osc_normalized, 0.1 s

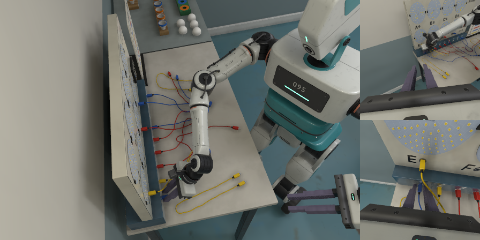R 689 -126 61, 50 -28 -82, -50 -87 0, 24. L 464 227 307, 56 -66 -50, -76 -64 0, 24. Base. Camera 829 247 1087, -33 -49 -81, -76 65 -8

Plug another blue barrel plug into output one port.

[-0.036, 0.018, 0.044, 0.000, 0.000, 0.000, 0.63, 0.000, 0.000, 0.000, 0.000, 0.000, 0.000, 0.62, 0.000, 0.000, 0.000]
